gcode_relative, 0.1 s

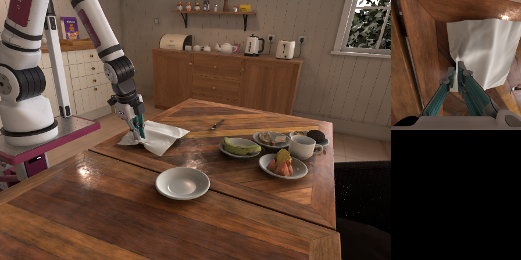R 660 170 54, 0 28 -96, 0 96 28, 7. Camera 1187 -469 422, -40 83 -39, 90 44 4

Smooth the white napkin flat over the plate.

G91 G1 X-0.3 Y2.1 Z0.7 A-3.4 B0.0 C0.0 S8.4
